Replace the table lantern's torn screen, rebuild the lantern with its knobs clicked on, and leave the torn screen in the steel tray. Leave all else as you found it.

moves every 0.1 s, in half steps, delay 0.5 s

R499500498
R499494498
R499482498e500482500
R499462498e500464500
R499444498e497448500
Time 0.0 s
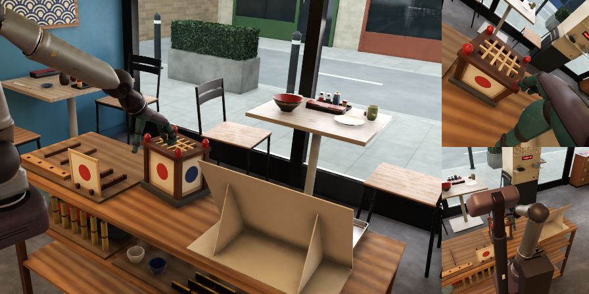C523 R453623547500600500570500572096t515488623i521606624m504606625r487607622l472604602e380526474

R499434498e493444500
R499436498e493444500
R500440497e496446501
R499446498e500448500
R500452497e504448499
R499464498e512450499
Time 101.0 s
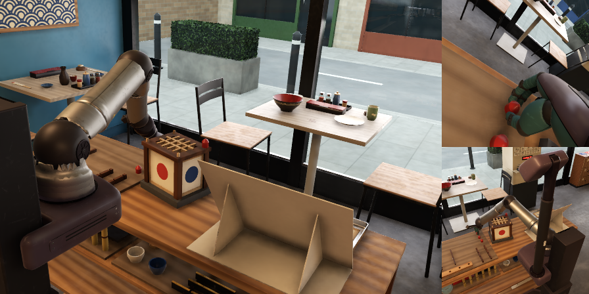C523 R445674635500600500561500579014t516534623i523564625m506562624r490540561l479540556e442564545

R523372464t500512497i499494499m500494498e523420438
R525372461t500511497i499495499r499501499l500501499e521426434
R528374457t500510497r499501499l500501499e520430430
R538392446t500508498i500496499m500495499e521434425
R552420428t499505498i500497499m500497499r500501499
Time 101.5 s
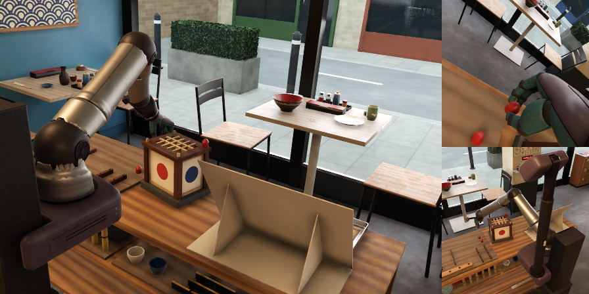C523 R449648631500600500561500579014t515534623i523564625m506562624r491541557l479541552e447548536

R560456417t499504499i500498499
R555482422t499502500i499499500m500498499r500501500
R541498442r500500501l500499501
R522502467t500503499r500500502
Rt500502499i500500499m500499500r500499502l501499502
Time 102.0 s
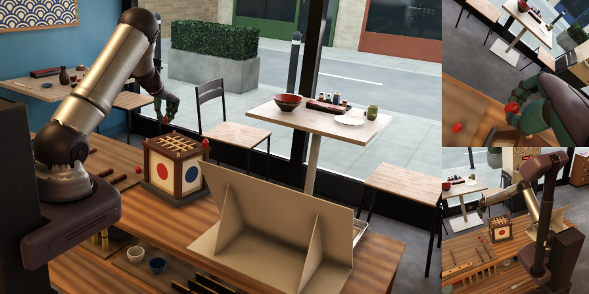C523 R455627622501600500561500579015t515533624i524564625m507562625r490542556l478542551e451532520

Rt500501499r500499502l501499502
Ri500501500r500499503l501499502
Rt500503499i500499500m500498499
R501500497t501505499r499500500
R502512495i500498500r500501499l500501499
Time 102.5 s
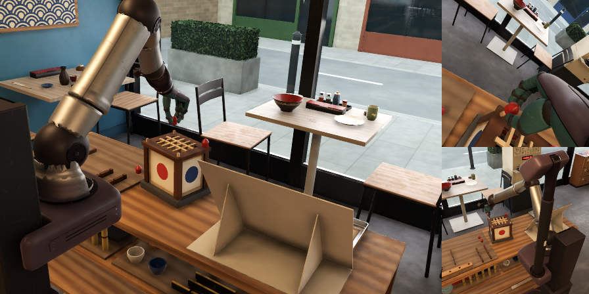C523 R463625611500600500561500579016t515532624i523564625m507562625r490542558l478541552e453526512

R504524494m499498499r500501498
R502534495t500505499i500497500m499497499
R500532496t500504499i500498499m500497499l500500499
R500528496t500501500i500499500m501499500l501500500
R500522496t500499500i500502500m501501500r500500501l500500501
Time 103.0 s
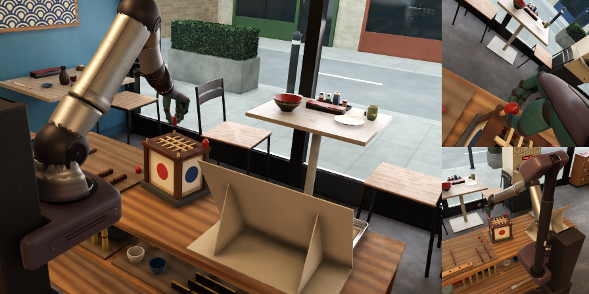C523 R463625611500600500561500579016t515533624i524565625m507562625r490542560l479540554e453526512

R501514497t500497500i500504500m500504500l500500501
Rt500495500i500506500m500506500
Rt500490500i500508500m500510500r500499503l500500502
Ri500505500r500498504l500500503
Rt500494500r500499504
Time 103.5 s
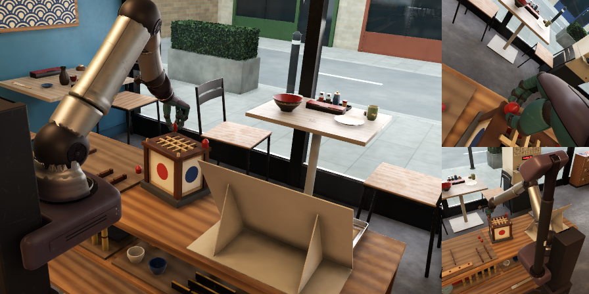C523 R463632610500600500561500579017t515532624i524565625m507563625r490542559l479541553e453528515

Rr500499503
R501490497r500500502l500500502e509500496
R501476497r500500502
R501462497
R503452501t500499500l501499501
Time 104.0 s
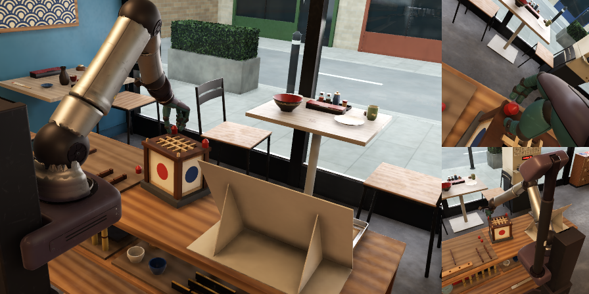C523 R463633611500600500561500579037t515522624i524573625m507574625r490541564l478541557e453529515

R510456511l501498501
R524470531l501499501
R528486535
R522500527
R511510513
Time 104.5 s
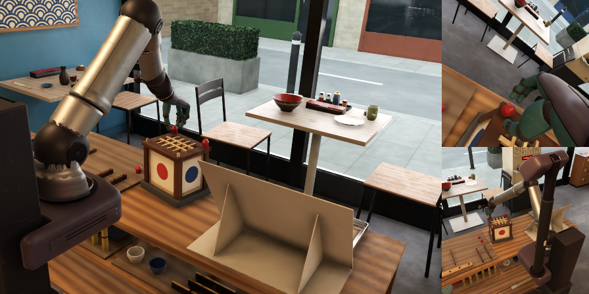C523 R463628611500600500561500579037t515521624i524573625m507574625r490541566l478540559e453527513

R504516503
R502522499
R501526497
R501524497
R500524496t501500501
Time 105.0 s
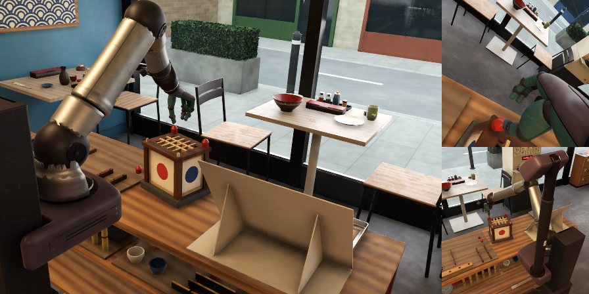C523 R467625616500600500561500579038t515520624i524573625m507574625r490540566l479539559e456530515

hold
R500522496
Rt502501501
hold
R500520496t502498501i500496500m499495500
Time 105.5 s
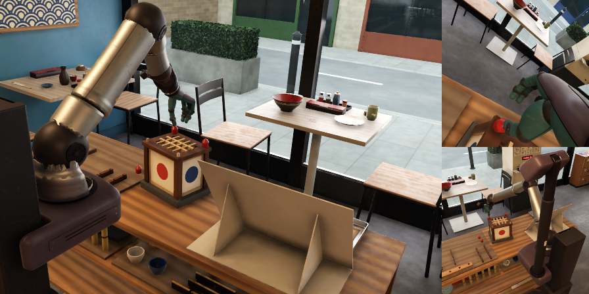C523 R467627617500600500561500579038t514520623i524573625m507574625r490540566l479539559e456531517

R488502495t502506500i499497500m499496499r500500499l500500499
R470486493r500500498e486486494
R433482490l500500498e469478495
R399486485t501505500i500497500m500498500r500500498e453474500
R379506481t500505499i500496499m500496500e444480512
R379534481t500498500i501500500m500501501r500500502l500500502e445494524
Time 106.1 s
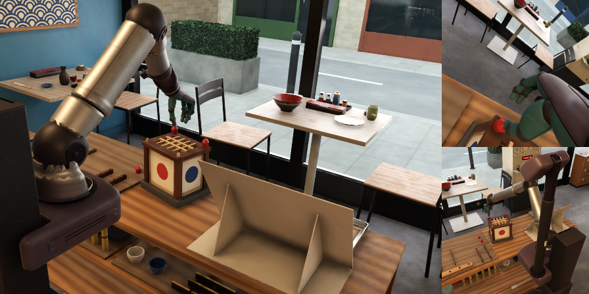C523 R466627616499600499561501579033t514522624i523570625m506570625r490540566l479539559e456531517

R399566485m500501501l500500502e453512541
R418592487e461528552
R437610489
R444618490
R454622491
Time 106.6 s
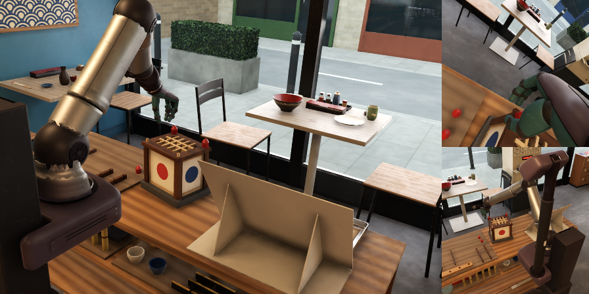C523 R448628614500600500561500579024t516529623i523567625m506568625r490540564l479539558e447527517

R463620492e473566564
R474606493
R484586494
R493552495
hold
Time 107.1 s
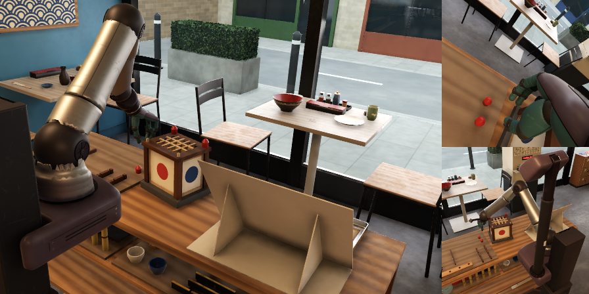C523 R433650613500600500561500579029t515525624i524569625m506569625r490540566l478539559e439535530

hold
hold
R499514498
R499530498
R499544498
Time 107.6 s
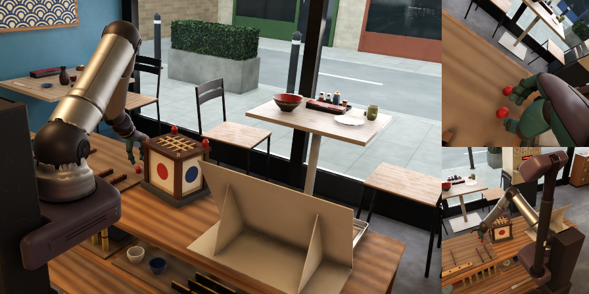C523 R430667612500600500561500579029t515525624i524569625m506569625r490540566l478539559e436545538

R501546497t500504501i500496500m500495500
R500534496
R500522496i500496500m500495500
Rt500503499i500499500m500498499
Rt501513496i499494498m500494497r500500498l500500499
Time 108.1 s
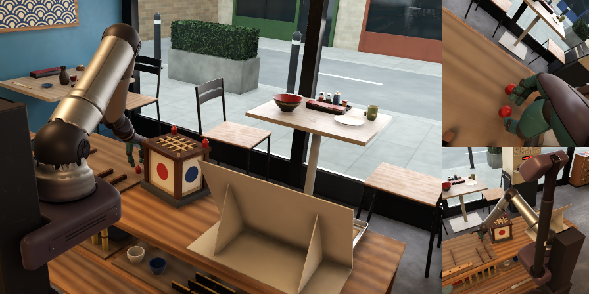C523 R430671612500600500561500579029t515525624i524569625m506569625r490540566l478539559e436548540

Rt500504499i499498500m500498499r499500500l501500500
Rt500510497i499495499m500494498r500500498l501500498
Rt501518494i499491498m500491497r500500497l501500497
Rt501520493i499490497m500490496
R501484497t501516495i499492498m500492497r500500497l500500498
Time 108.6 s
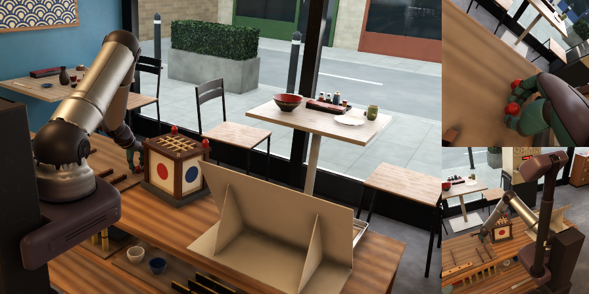C523 R429676612500600500561500579015t516533623i524563625m506562624r490540565l478539559e435551542

R501458497t501513496i499493498m500493498r500500497l500500498
R501424497t500510497i499495498m500494498l500501498
R502398495t500507498i499497499m500496499r500500497l501501498e514434455
R505382487t500504499i499498499m500497499l500501498e517426443
R509374482t500503499i499499500m500498499r500501498l500501498
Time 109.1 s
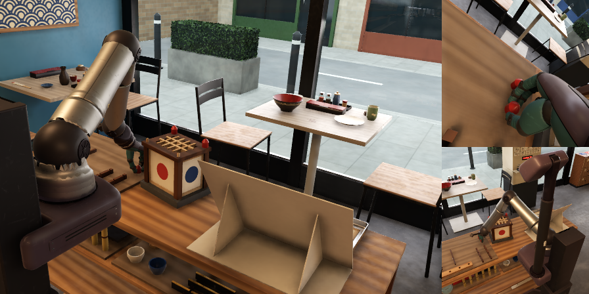C523 R429675612500600500561500579013t516534623i524562625m506561624r490540562l479539556e435551542

R513372476t500502500
R513370472i500499500r500502500l500500501
R517372467
R521376461t500503499m500499500r500500501
R531394445t500502499i500500499r500500502l501499501e513436407
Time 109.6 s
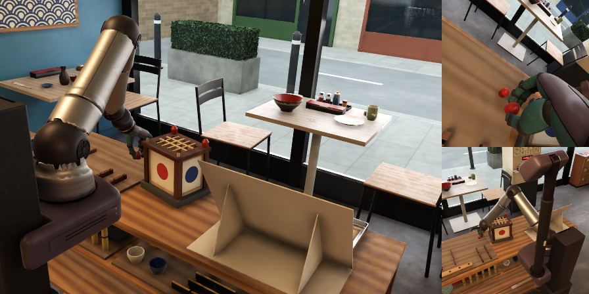C523 R430656611500600500561500579015t516532624i523563625m506562625r490540558l479541552e437538532

R543424424t499501500i500501500r500499502l501499502e511442404
R548456412t499500500r500499502e506452412
R545484418t500504499i500498500m500497499
R533498440t500503499i500498500m500498499r499500500
R519504466t500504499
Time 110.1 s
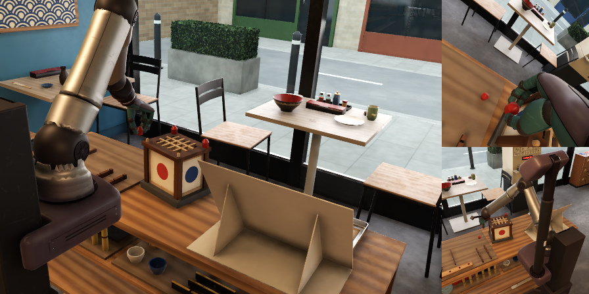C523 R434630604501600500561500579016t516532624i524563625m507562625r490542559l478541554e439522514

hold
hold
R500498496
Rt501502500
R500500496r500500501
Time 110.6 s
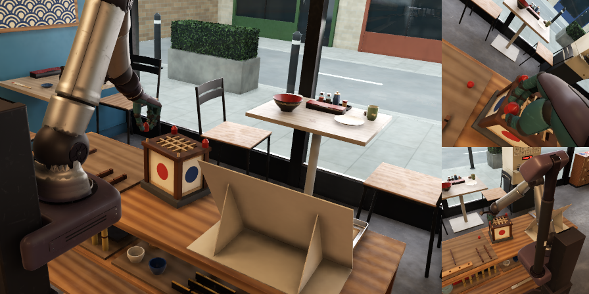C523 R442625590500600500561500579016t515532624i524563625m507562625r490541561l479540555e439514500

R502512495
R501524493t500502499m500499500l500500501
R501532493t500501499r500500501
R502534495t500501500i499500500
R503528496i499500500m500499500
R501522497t500499500i500501500m500501500r500500499l500500499
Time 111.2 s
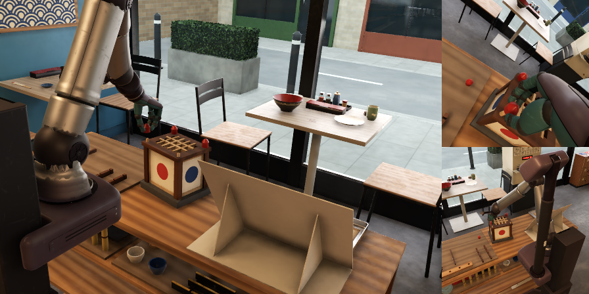C523 R442625589500600500561500579016t516531624i524563625m507562625r490541561l479540555e439514500

R499514498t500497500i501503500m500504500
Rt500495500i501505500m500506500
Rt500490500i500509500m500510500r500500502l501500502
Rt499492500i500507500
hold
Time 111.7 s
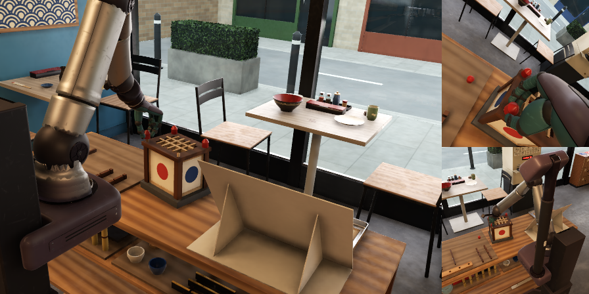C523 R443631589500600500561500579017t516531625i523564625m507562625r490541562l478540556e439516504

Rr500500502l500500502
R501490497r500500502
R501476497r500500502
R503462496
R504454498l501499501
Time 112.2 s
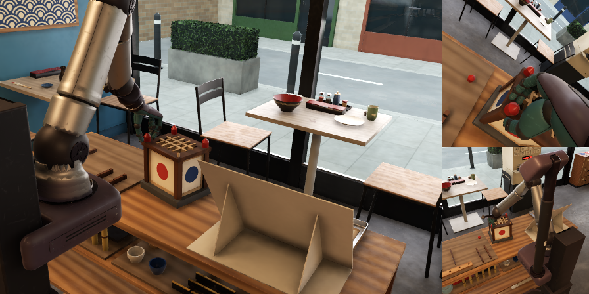C523 R442633589500600500561500579036t516521624i524573625m507572625r490541563l479540557e439517505

R512458510
R523468529
R528486535
R522500527
R511510513
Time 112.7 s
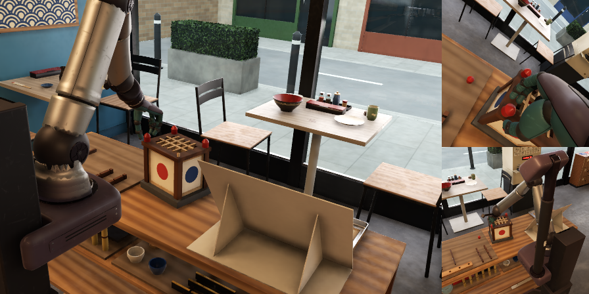C523 R443627589500600500561500579038t515520625i524573625m507573625r490541565l479539560e439515502

R504518503
R502522499
R501526497
R500526496e508510516
hold
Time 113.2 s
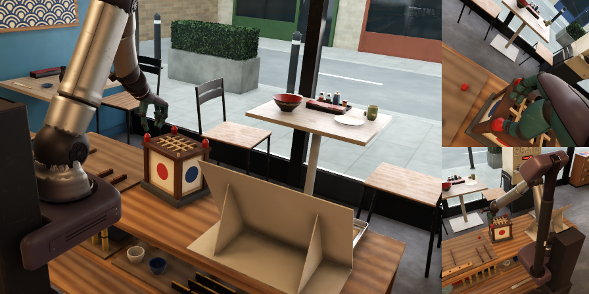C523 R447626594500600500561500579038t515520625i524573625m507573625r490541566l479539560e441516503

hold
Rt502500501
Rt503500501
hold
R502518499t502498501i500496500m500496500
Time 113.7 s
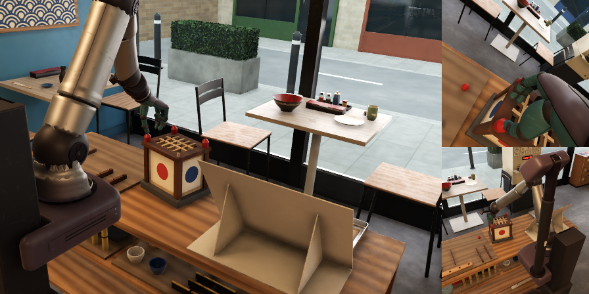C523 R446627595500600500561500580038t513520624i524573625m507573625r490541566l479539560e442518505

R497502512t502506499i499496499m500496499l500500499
R491486531r500500499l500501498
R477490567t502506500r500500498
R467504596
R463546598t501505500i500498500m500499500l500500499
R469584582t501505499i500497500m500497500r500500499l500500499
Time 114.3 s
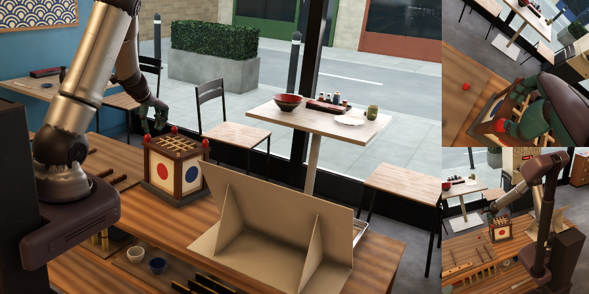C523 R446627595499600499561501579036t513520624i524571625m507571625r490541566l479539560e443518506

R476612561t500497501i501500501m500500501r500500502l500499502e493580595
R482626546t500506499i500499500m500497500r500500501l501500501e493586590
R484632541t499496501i500502501m500502501r500500502l500500502
R485630538l500500501
R487614533
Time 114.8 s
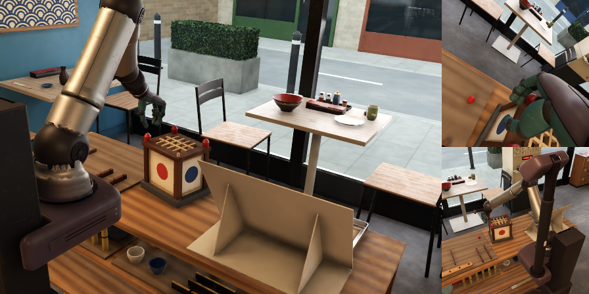C523 R441630611500600499561501579026t515527623i523568624m507569624r490541564l479540558e442527520

R490592525
R495556513
R498528505
R500506500
hold
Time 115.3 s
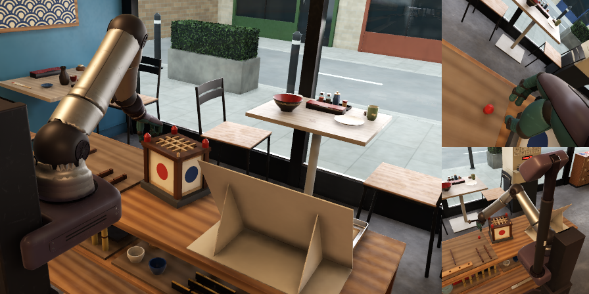C523 R437657621500600499561501579028t515526624i523569626m507569625r490541566l478539560e440545537

hold
R499514498
R499530498
R501544497e502534517
R501544497t501505500i500494500m500495500
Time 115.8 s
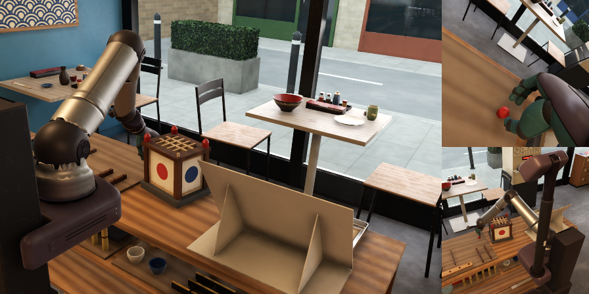C523 R436667624500600500561500579030t514525624i523570626m507569625r490541566l478539560e438551541

R501534497
R501520497i500494500m500495500
Rt500503499i500497499m500498499
Rt501511497i499494498m499494498r500500498l501500498
Rt500501500i500498500m500498500r500499500l501500500
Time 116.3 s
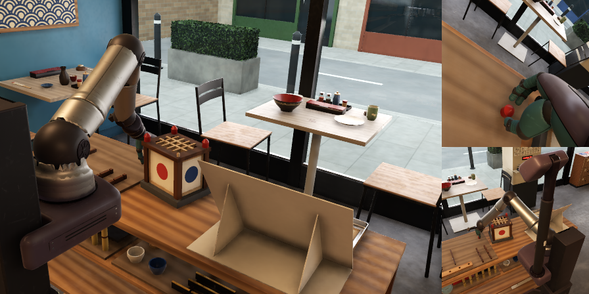C523 R436674624500600500561500579025t515527624i523567626m507567626r490541566l478539560e438555543

Rt500506499i500495499m500496499r500500499l500500499
Rt501512496i499492497m500493497r500500497l500500498
Rt501513496i499493498l501500497
R501484497t501508498i499496499m500496499r500500497l501501497
R501454497t500507498r500500497l501501498
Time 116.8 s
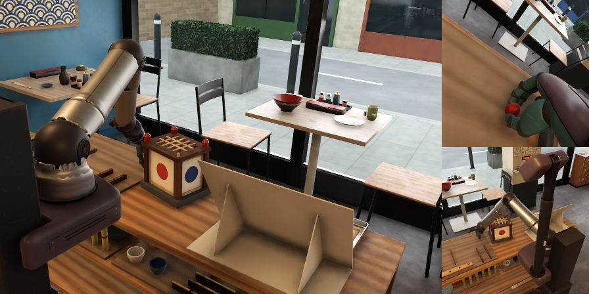C523 R436676624500600500561500579016t515532623i523562625m506562625r490540565l479539559e438557544

R503420492t500505499m500497499l500500498
R507392483t500504499i500497499r500500497l500500498
R512376474t500503499m500498499r500501498l500501498e521416443
R517368467t500502500i500499500m500499500l500501499e525414432
R519366462t500502500r500501501l500500501e526414425
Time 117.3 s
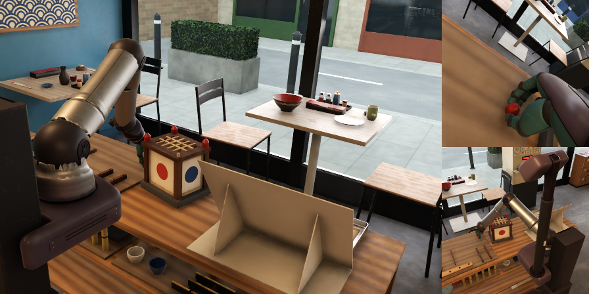C523 R436673624500600500561500579014t515532624i523561625m506562625r490540561l479540555e438556543

R522366458t500502500r500500502l500500502e521418419
R527372449t500501500m500499500r500500503
R536382436i500499500l501500502
R547404417r500500502
R556432400t501501500r500500502l500499502
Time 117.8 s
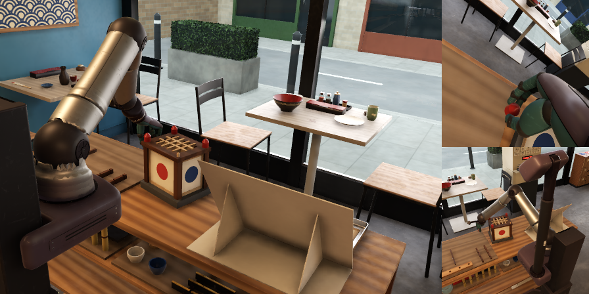C523 R439649619500600500561500579016t515530624i524561625m507562625r490541559l479540553e441538531

R565462386
R568482378r500500502e503450405
R570494375l500500501
R570498375
R570500375
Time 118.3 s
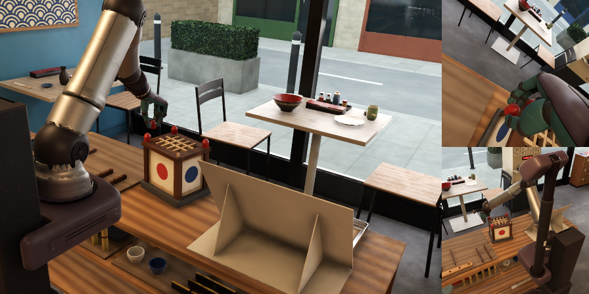C523 R447626606501600500561499579017t515530624i524561626m507562626r490541562l479540556e444522511

R568500376
R564502384m500500499
R553504403
R537506431t500501500
R521504461
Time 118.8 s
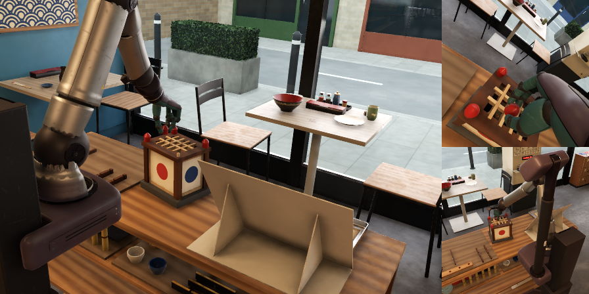C523 R461624580500600500561500579017t516529625i524561626m507562626r490541564l478539558e442512492

hold
R502500495
hold
Rl501500501
Rm500500501
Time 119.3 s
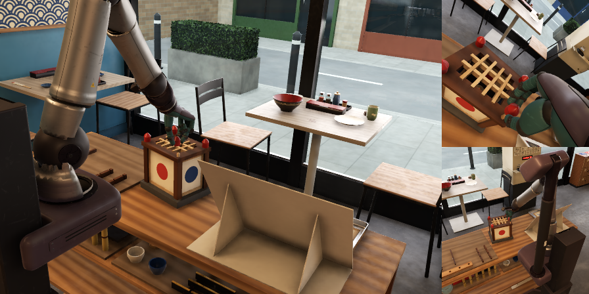C523 R471625562500600500561500579017t516529625i524561626m507562625r490541564l478539558e438508481

hold
R501506497
R502520499
R502532499
R500536500
R499532498i499500500
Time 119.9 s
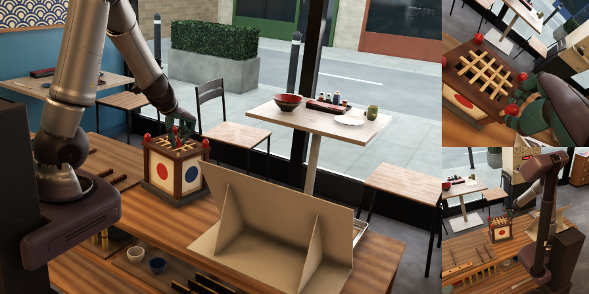C523 R471625562500600500561500579017t516529625i524561626m507562626r490541564l479539559e438508481

R498526496t500499500i500499500
R498518496t500498500i500502500m500502500
Rt500495500i500504500m500505500
Rt500491500i500512500m500511500
Ri500511500r500500501
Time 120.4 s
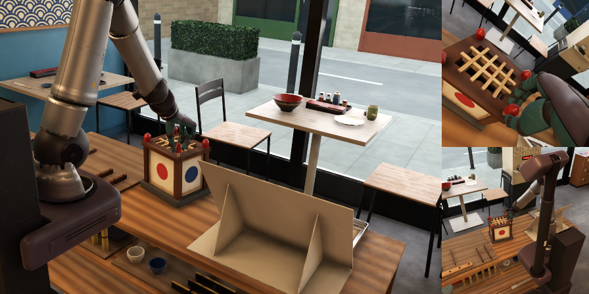C523 R472631562500600500561500579017t516529625i524561626m507562626r490541564l479539559e439510487

Rt500496500r500499501l500500501
R501498497
Rr500500501
R501492497
R501478497
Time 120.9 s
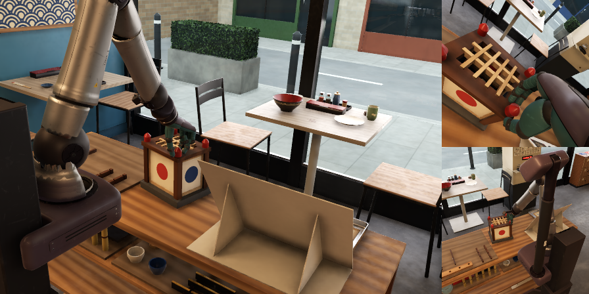C523 R471633562500600500561500579035t515521625i524571626m507572626r490541565l479539559e440510488

R501464497
R503454501
R509456509
R521468525
R526484532
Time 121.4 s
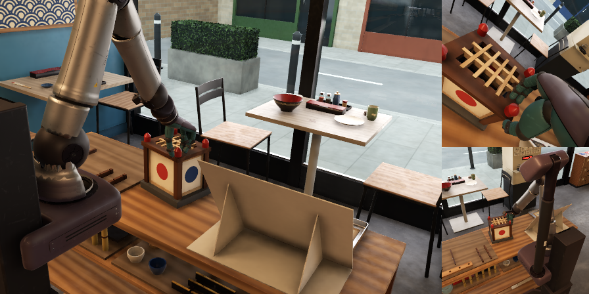C523 R472632562500600500561500579038t515520625i524573626m507573626r491541566l479539560e440510488

R523498524
R512510512
R504516503
R500522500
R499526498
